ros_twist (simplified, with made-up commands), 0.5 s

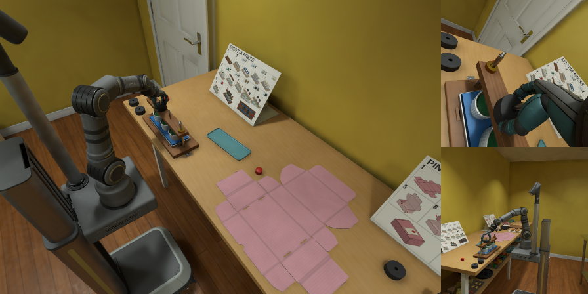R 408 290 1019, 1 -1 -100, 87 50 0, 46, tips 12 10 104, 20 68 105, 5 70 105. Base. Camera 42 -739 1780, 41 58 -71, 82 -58 0

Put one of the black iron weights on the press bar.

twist: {linear: {x: -0.001, y: 0.001, z: 0.022}, angular: {x: 0.00, y: 0.01, z: 0.01}}
gripper: {position: 0.054}
thumb: {thumb_x: -0.001, thumb_y: -0.055, thumb_z: 0.010}
index: {index_x: 0.002, index_y: 0.032, index_z: 0.004}
middle: {middle_x: 0.000, middle_y: 0.032, middle_z: 0.006}
cmd_vel: {linear: {x: 0.000, y: 0.000}, angular: {z: 0.000}}
